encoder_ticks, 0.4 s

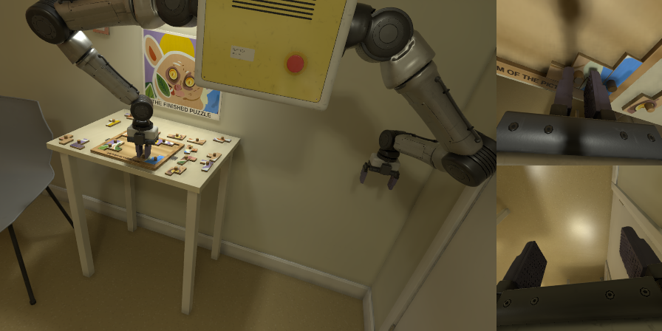R joints -11 54 -15 104 47 -77 21, 325 -442 807, 0 0 -100, 0 -100 0, 94. L joints -3 81 -64 121 31 -46 74, 162 417 795, 0 0 -100, 20 -98 0, 17. Torso joints 447. Base. Camera -719 -86 1340, 87 11 -49, 21 -97 14
1920,2658,1882,3237,2585,1175,2284,94,2008,2964,1317,3423,2404,1530,2889,17,447,0,0,2048

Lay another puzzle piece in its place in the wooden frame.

1921,2658,1882,3237,2585,1174,2284,94,2067,2991,1348,3416,2531,1511,2766,22,447,0,0,2048
